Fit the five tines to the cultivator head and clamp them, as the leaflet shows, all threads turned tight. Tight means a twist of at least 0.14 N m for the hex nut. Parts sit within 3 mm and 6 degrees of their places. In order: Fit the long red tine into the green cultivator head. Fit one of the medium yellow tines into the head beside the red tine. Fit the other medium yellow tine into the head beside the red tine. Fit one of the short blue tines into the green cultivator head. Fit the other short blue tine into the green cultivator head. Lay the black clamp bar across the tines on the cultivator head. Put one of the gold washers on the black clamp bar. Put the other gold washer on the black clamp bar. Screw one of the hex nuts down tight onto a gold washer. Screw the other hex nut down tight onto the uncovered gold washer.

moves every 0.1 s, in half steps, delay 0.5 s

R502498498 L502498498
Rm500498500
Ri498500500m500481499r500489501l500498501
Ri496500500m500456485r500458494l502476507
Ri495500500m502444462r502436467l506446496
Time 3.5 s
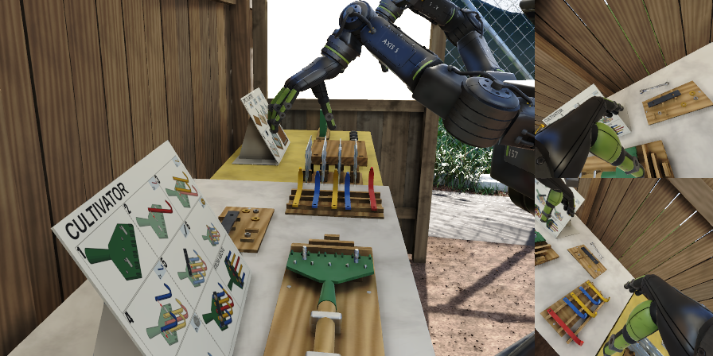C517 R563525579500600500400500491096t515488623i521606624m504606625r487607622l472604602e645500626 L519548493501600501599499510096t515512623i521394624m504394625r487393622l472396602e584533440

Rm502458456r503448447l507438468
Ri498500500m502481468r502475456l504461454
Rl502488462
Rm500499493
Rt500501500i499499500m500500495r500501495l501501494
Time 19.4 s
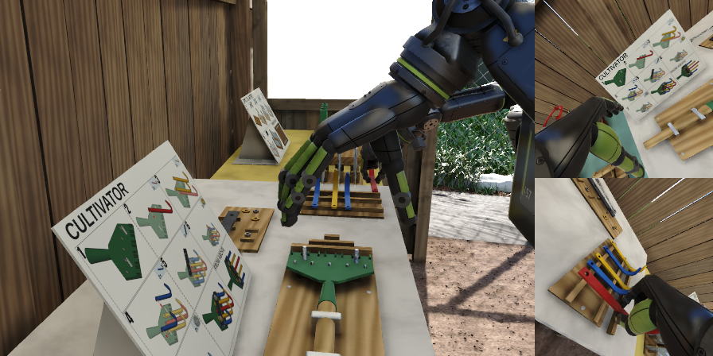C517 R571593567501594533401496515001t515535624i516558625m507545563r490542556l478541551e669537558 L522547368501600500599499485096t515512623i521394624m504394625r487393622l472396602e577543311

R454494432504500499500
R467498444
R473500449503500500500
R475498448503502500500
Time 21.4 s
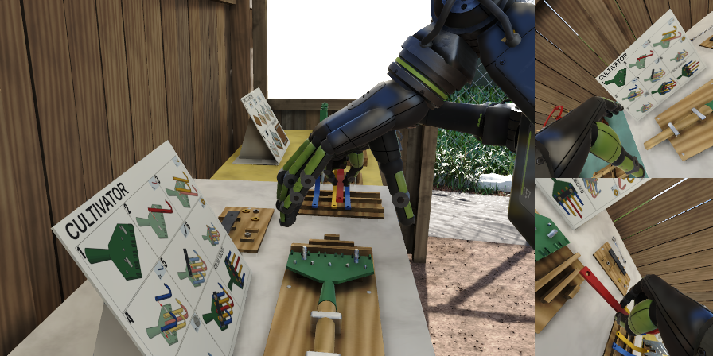C517 R538580498503590544401496516001t515535624i516558625m507545563r490543556l478542551e579544547 L522548368501600500599499484096t515512623i521394624m504394625r487393622l472396602e577543311

R494552484e487488472
R500534497e494490484
R503516500
hold
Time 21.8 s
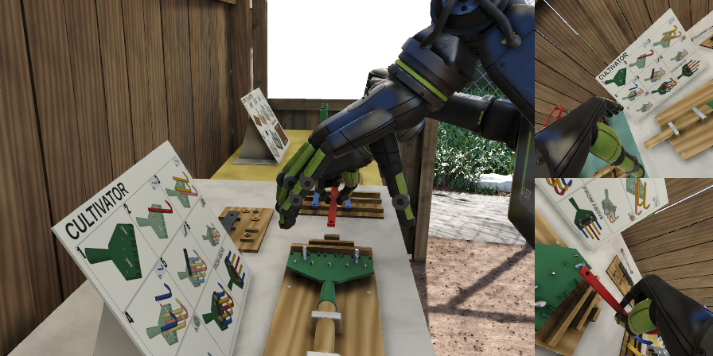C517 R533584482504589546401496516001t515535624i516558625m507545563r490543556l478542551e569534533 L522548367501600500599499485096t515512623i521394624m504394625r487393622l472396602e577543311

hold
hold
hold
hold
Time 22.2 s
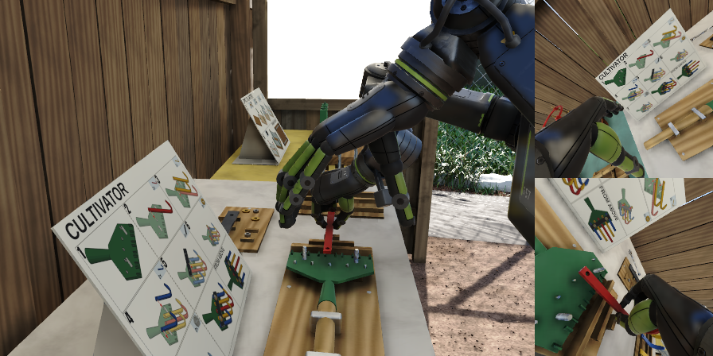C517 R531594478504589546401496516001t515535624i516558625m507545563r490543556l478542551e565531526 L522548368501600500599499484096t515512623i521394624m504394625r487393622l472396602e577543311

R505496503
hold
hold
hold
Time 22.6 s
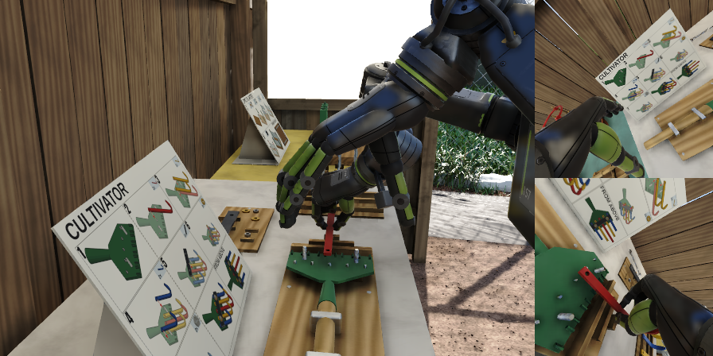C517 R531595478504589545401496516001t515535624i516558625m507545563r490543556l478542551e565531526 L522548368501600500599499484096t515512623i521394624m504394625r487393622l472396602e577543311

R506506501503500500500e497494490
R508514501504500499500e494492484
R507514502504500499500e496492485
R504512502e497494490
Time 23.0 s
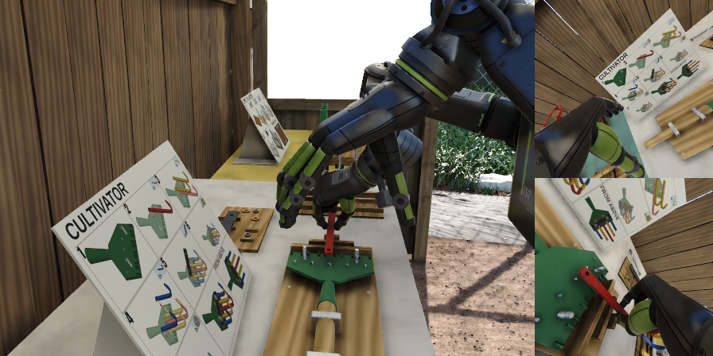C517 R532594478504589545401496516001t515535624i516558625m507545563r490543556l478542551e565531526 L522548368501600500599499485096t515512623i521394624m504394625r487393622l472396602e577543311

R501512504e498496491
R498510504e497502497
R501510504
R503508503502500499500
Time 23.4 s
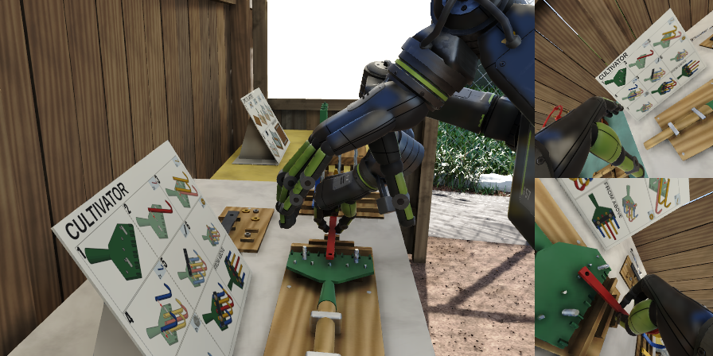C517 R533597478504588547401496516001t515535624i516558625m507545563r490543556l478542551e565530525 L522548368501600500599499485096t515512623i521394624m504394625r487393622l472396602e577543311

R503504500503500500500
R503502497504500499500
R503502497504500499500
R501502502506500501500
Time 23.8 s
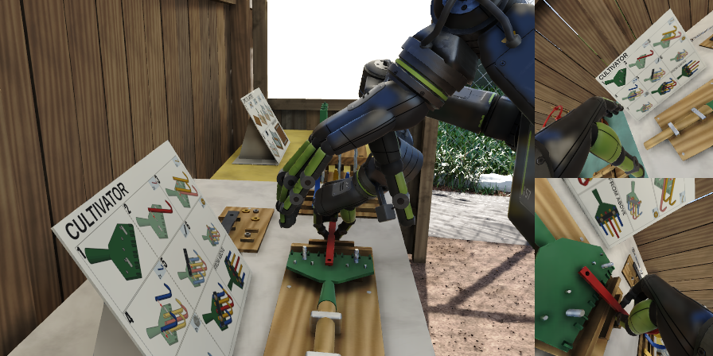C517 R532600479504588548401496516001t515535624i516558625m507545563r490543556l478542551e564530523 L522548368501600500599499484096t515512623i521394624m504394625r487393622l472396602e577543311

hold
hold
hold
Rt501512496i502488496
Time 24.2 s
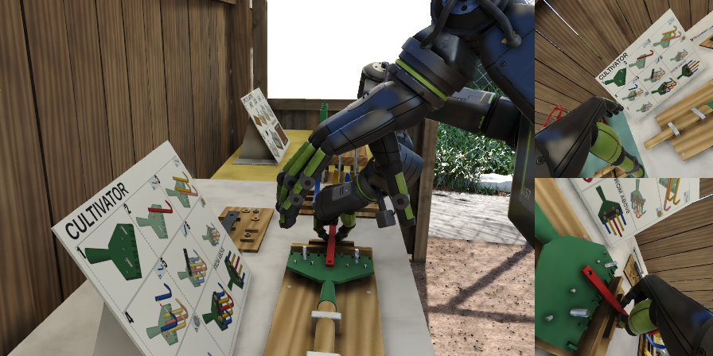C517 R533601479505586550401496516001t515535624i516558625m507545563r490543556l478542551e563531521 L522548368501600500599499484096t515512623i521394624m504394625r487393622l472396602e577543311

Rt501500500i500499500
R503496503t500498500i500502500
R503492500t500496500i500504500
R502478496e504472492
R502460493t499496500i499503500m500498503r500500503l501498502e508450485
R501436494i499502500m500497505r500499504l500499503e516444492
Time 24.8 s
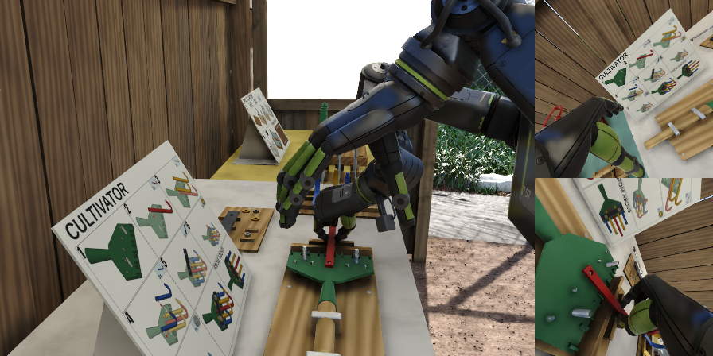C517 R532602479505585552401496516002t515535624i516558625m507545563r490543556l478542551e563531521 L522548368501600500599499485096t515512623i521394624m504394625r487393622l472396602e577543311

R503422500m500500506r500498507l501498505e520460512
R507422530i500501500m500500504l500499503e533472543
R511434564499500498500i500501500m500500503r500501504l500500502e549476568
R515458587497498500500m500500502r500500502l500500502e562490587
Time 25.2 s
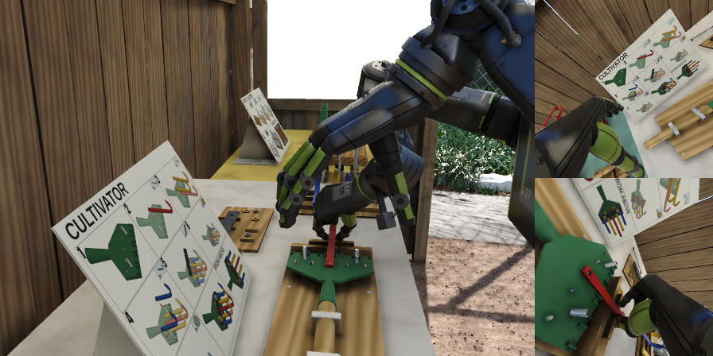C517 R532598478504585552401495516007t515531624i516562625m507545563r490543556l478542551e564526519 L522548368501600500599499484096t515512623i521394624m504394625r487393622l472396602e577543311

R517480598m500500502r500500502e570502593
R518494602497500500500m500500502r500499502e577514592
R518498602497500500500m499500502l501500502e585522590
R516498604496500501500m499500502e595528583
